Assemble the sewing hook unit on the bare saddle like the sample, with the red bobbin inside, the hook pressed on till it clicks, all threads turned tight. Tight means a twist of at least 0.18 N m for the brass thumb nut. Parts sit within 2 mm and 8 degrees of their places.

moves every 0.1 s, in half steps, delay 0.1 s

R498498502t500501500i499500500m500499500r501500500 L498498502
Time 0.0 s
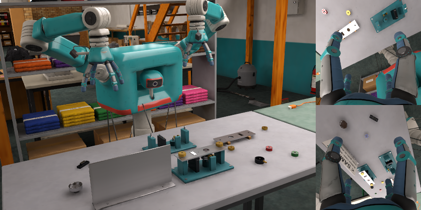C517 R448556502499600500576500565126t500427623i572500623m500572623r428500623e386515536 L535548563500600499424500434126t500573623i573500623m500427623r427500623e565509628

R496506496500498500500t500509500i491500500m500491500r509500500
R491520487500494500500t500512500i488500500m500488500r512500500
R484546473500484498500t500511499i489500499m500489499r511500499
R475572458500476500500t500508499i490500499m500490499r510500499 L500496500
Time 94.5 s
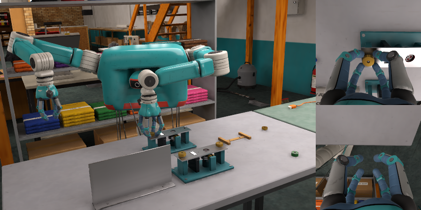C517 R386592541500600500405500532034t500476623i524500623m500524623r476500623e344525598 L485611534500600501521499598031t500522624i521500624m500478624r478500623e553550557

L500498500500386500500i500500499m500500499
L500496502498386500500m500501500
L500496502498386498500
L500496502500386498500
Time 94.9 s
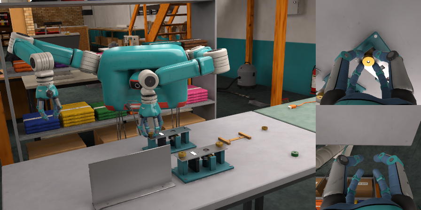C517 R386592541500600500405500532034t500476623i524500623m500524623r476500623e344525599 L485611534500600500440500580031t500522624i521500623m500477623r478500623e553548558

L500498502500386500500
L502498502500386500500
L502498502500386500500
L500498502500386500500
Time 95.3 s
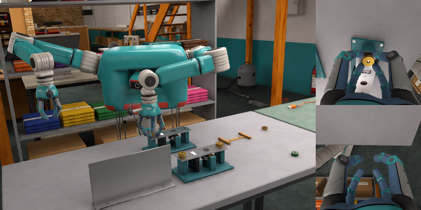C517 R386592541500600500405500532034t500476623i524500623m500524623r476500623e344525599 L485611534500600500400500507031t500522624i522500623m500478623r478500623e553547558

L498496502500386498500
L500496502500386498500e496482502
L500498502498386498500
L500498502498386498500
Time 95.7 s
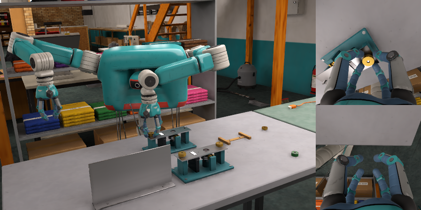C517 R386592541500600500405500532034t500476623i524500623m500524623r476500623e344525598 L485611534500600500429500430031t500522624i522500623m500478623r478500623e552545558

L500498502500386500500
L500496500500386500500
L500496502500386500500
L500498502500386500500
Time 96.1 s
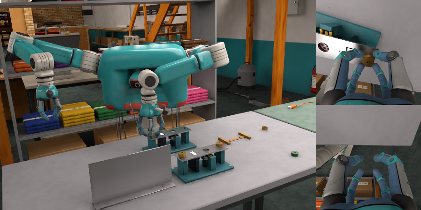C517 R386592541500600500405500532034t500476623i524500623m500524623r476500623e344525598 L485611534500600500517500401031t500522624i522500623m500478623r478500623e552542558

L500498502500386498500
L500496502500386498500
L500496502500386500500
L500498502500386500500
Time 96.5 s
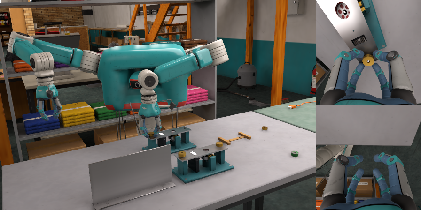C517 R386592541500600500405500532034t500476623i524500623m500524623r476500623e344525598 L485611534500600500586500448031t500522624i522500623m500478623r478500623e551540558

L502498502500394498500
L500498502500434498500
L500496500500476500500
hold
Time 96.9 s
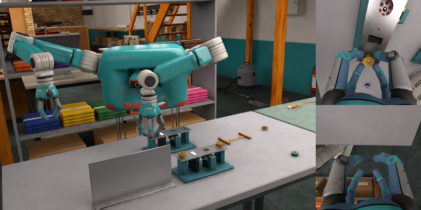C517 R386592541500600500405500532034t500476623i524500623m500524623r476500623e344525598 L485612534500600500600500496031t500522624i522500623m500478623r478500623e550538559

hold
L500498504500516500500t500494500i496500500m500505500r505500500
L500498504500538500500i495500500
L500498502500566500500t500494500i495500500m500506500r506500500
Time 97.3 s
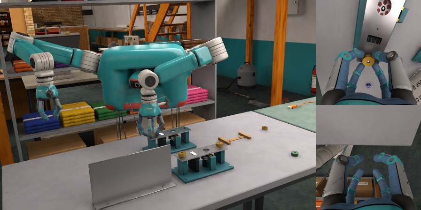C517 R386592541500600500405500532034t500476623i524500623m500524623r476500623e344525598 L485611534500600500599500488026t500519624i520500623m500480624r480500624e550538559

L498496502500590502500t500499499i495500500m500506500r501500500
L498496502500600502500t500497499i499500500m500502499r502500499
L500498502500604502500t500490496i490500495m500510495r512500495
L500498502498604500500t500483492i481500489m500519489r521500489
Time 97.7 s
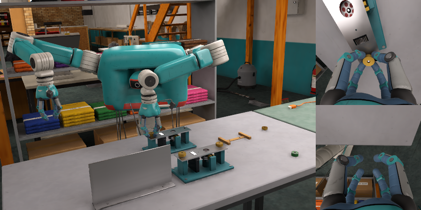C517 R386592541500600500405500532034t500476623i524500623m500524623r476500623e344525598 L485611534500600500571500429022t500518624i518500624m500483624r482500624e551541558

L500496502498604500500t500479488i474500484m500525484r526500484
L500496502500604500500
L500496502500604502500i476500485
L500496504500606502500t500481489
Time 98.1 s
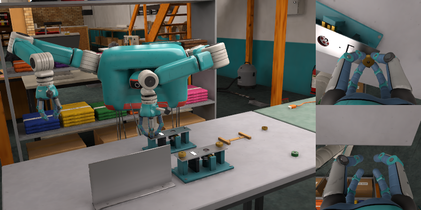C517 R386592541500600500405500532034t500476623i524500623m500524623r476500623e344525598 L485612534500600500501500400019t500516623i516500623m500484623r484500623e552543558

L500496504500606500500
L500496502500604500500
L500496502500604500500
L500494504500604500500
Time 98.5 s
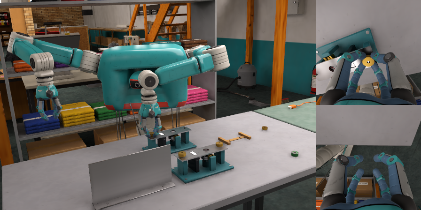C517 R386592541500600500405500532034t500476623i524500623m500524623r476500623e344525598 L485612534500600500430500429019t500516623i516500623m500484623r484500623e552545558

L500494504500604500500
L500496502500604502500
L500496502500604502500
L500494504500604500500
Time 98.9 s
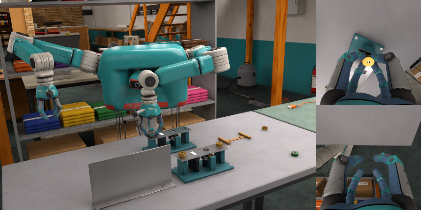C517 R386592541500600500405500532034t500476623i524500623m500524623r476500623e344525598 L485612534500600500400500498019t500516623i516500623m500484623r484500623e553547558

L500494502500606500500
L500496502500606500500
L500494504500604500500
L500494502500604500500
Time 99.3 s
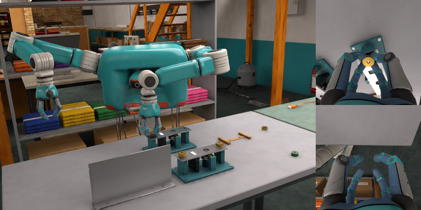C517 R386592541500600500405500532034t500476623i524500623m500524623r476500623e344525598 L485612534500600500428500570019t500516623i516500623m500484623r484500623e553549558

L500496502500604500500
L500494502500604502500
L500494502500604502500
L500494502500606500500
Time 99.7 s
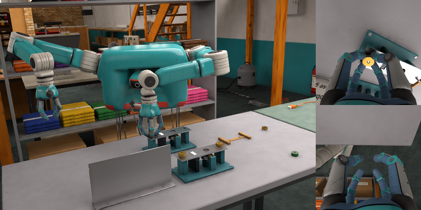C517 R386592541500600500405500532034t500476623i524500623m500524623r476500623e344525598 L485612534500600500497500600019t500516623i516500623m500484623r484500623e553550557

L500494502500600500500
L500494502500572500500
L500496502500468500500
L500498500
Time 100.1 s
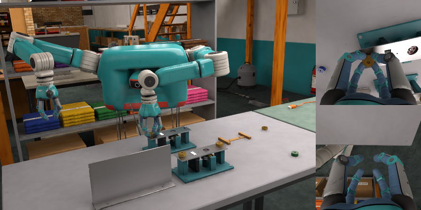C517 R386592541500600500405500532034t500476623i524500623m500524623r476500623e344525598 L485612534500600500549500587019t500516623i515500622m500483623r483500623e553551557

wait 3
Lt500490495i486501493m500515493r515501493
Lt500499500i498500500m500502500r502500500
Lt500501500i501500500m500499500r499500500
Lt500502500i502500500m500497500r498500500
Lt500503499i503500499m500497499r497500499
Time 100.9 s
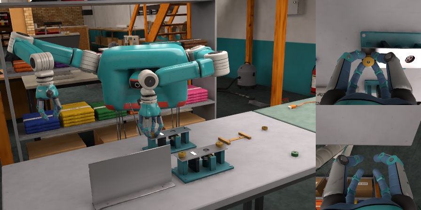C517 R386592541500600500405500532034t500476623i524500623m500524623r476500623e344525598 L485612534500600500530500595023t500517624i518500623m500481624r481500624e553551557

Lt500507499i507500499m500493499r493500499
Lt500512499i512500500m500491500r490500500
Lt500509500i509500501r492500500
hold
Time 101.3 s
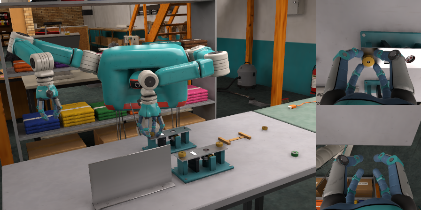C517 R386592541500600500405500532034t500476623i524500623m500524623r476500623e344525598 L485612534500600500530500596039t500527623i526500623m500474623r474500623e553551557

L500496502
hold
hold
L500488502
L502470502498496500500
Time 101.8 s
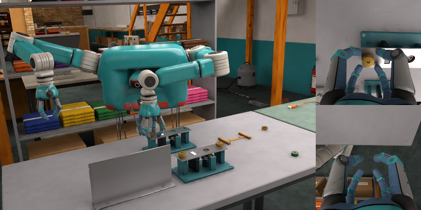C517 R386592541500600500405500532034t500476623i524500623m500524623r476500623e344525598 L485612534500600500530500596045t500529623i529500623m500471623r471500623e553551557

L517452507498490500500
L551444520500482500500
L582454533500476500500
L605480540500472500500
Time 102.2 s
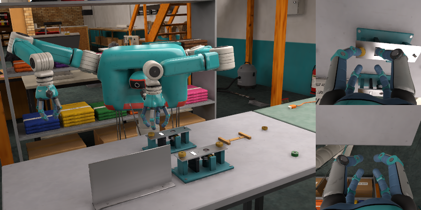C517 R386592541500600500405500532034t500476623i524500623m500524623r476500623e344525598 L495601538500600499518501598045t500529623i529500623m500471623r471500623e564544560

L617504545500470498500
L619512546500470498500
L619516546500470500500
L619516547502470500500e607496573
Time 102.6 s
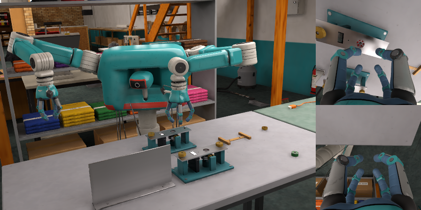C517 R386592541500600500405500532034t500476623i524500623m500524623r476500623e344525598 L517603546500600499498501600045t500529623i529500623m500471623r471500623e583543567

L619516547502468500500e596488582
L619516546500468498500
L619518546500470498500
L619516546500470500500
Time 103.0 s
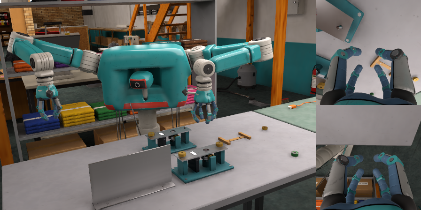C517 R386592541500600500405500532034t500476623i524500623m500524623r476500623e344525598 L544607556500600499474501597045t500529623i529500623m500471623r471500623e605542585

L619516546500470500500
L619516546500470500500
L619516546502470498500
L619516546502468498500
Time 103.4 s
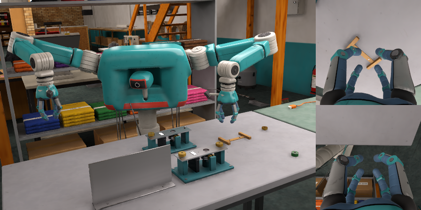C517 R386592541500600500405500532034t500476623i524500623m500524623r476500623e344525598 L570612566500600499453500588045t500529623i529500623m500471623r471500623e619539611

L619516544500468500500
L619516544500470500500
L615518545500470498500
L609522543500474498500
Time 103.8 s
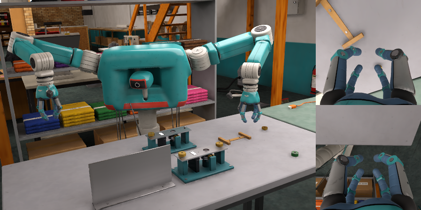C517 R386592541500600500405500532034t500476623i524500623m500524623r476500623e344525598 L596616575500600500433500575045t500529623i529500623m500471623r471500623e622533633

L590524535500480500500
L558524523500486500500
L529520510500492498500
L510510505
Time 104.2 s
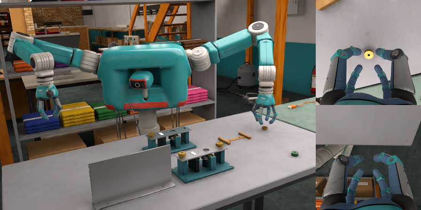C517 R386592541500600500405500532034t500476623i524500623m500524623r476500623e344525598 L612621582500600500424500565045t500529623i529500623m500471623r471500623e620529642

hold
hold
L498506500
L496516500500500502500
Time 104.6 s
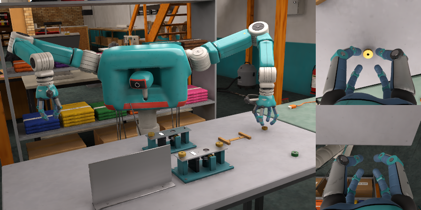C517 R386592541500600500405500532034t500476623i524500623m500524623r476500623e344525598 L613622582501600500423501564045t500529623i529500623m500471623r471500623e620529642

L496522502
L498524502
L500518502
L500512502
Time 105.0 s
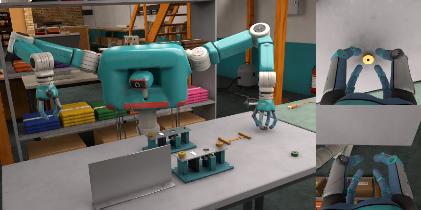C517 R386592541500600500405500532034t500476623i524500623m500524623r476500623e344525598 L612628582500600500423500564045t500529623i529500623m500471623r471500623e621531639

hold
hold
hold
Lt500491500i491500500m500508500r508500500
L500498500t500488500i488500500m500512500r512500500
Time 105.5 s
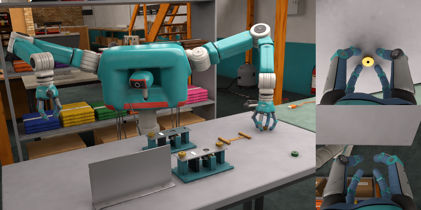C517 R386592541500600500405500532034t500476623i524500623m500524623r476500623e344525598 L612629582500600500423500564044t500529623i529500623m500471623r471500623e621532639

Lt500488500i487500500m500512500r512500500
Lt500491500m500511500r512500500
Lt500496498i494500497m500506497r506500497
Lt500493495i489500493m500512493r511500493
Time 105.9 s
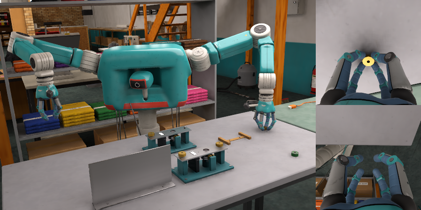C517 R386592541500600500405500532034t500476623i524500623m500524623r476500623e344525598 L612629582500600500423500564021t500517624i517500624m500482624r482500624e621532638

Lt500488493i482500489m500518489r517500489
hold
L498490502500494500500i484500491
L496478500500484500500r516500492
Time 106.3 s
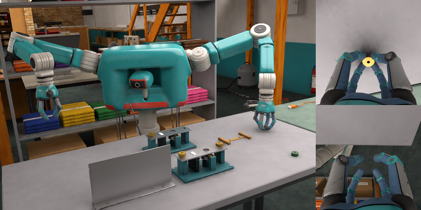C517 R386592541500600500405500532034t500476623i524500623m500524623r476500623e344525598 L612629582500600500423500564019t500516622i516500622m500483622r483500622e621532638

L481468492498464498500i484500492
L455464486498440498500
L433464479500422500500
L420470474500410500500
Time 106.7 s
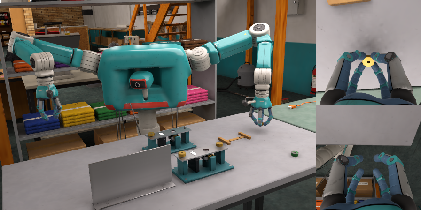C517 R386592541500600500405500532034t500476623i524500623m500524623r476500623e344525598 L606622580501600500406501534019t500516622i516500622m500483622r483500622e621530639

L414474471500406500500t500488493i482500490m500519489r518500490
L412478471500404500500
L412480471500402500500m500518490e501520438
L412480471500402500500
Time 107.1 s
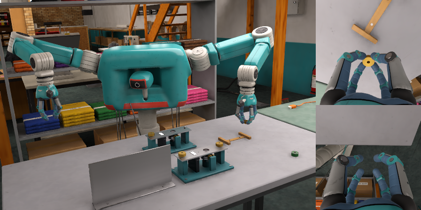C517 R386592541500600500405500532034t500476623i524500623m500524623r476500623e344525598 L587618573500600500406500466019t500516622i516500622m500483622r483500622e622534631

L412478471500402500500
L410480471500400500500
L408478471500400500500
L408478471500398500500e465514407
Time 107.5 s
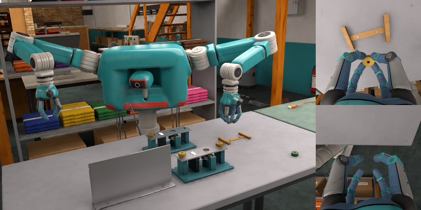C517 R386592541500600500405500532034t500476623i524500623m500524623r476500623e344525598 L565613566500600500462500408019t500516622i516500622m500483622r483500622e619540609

L408478469500396498500
L406478469500396498500
L404478468500394500500
L404480470500394500500e435502415
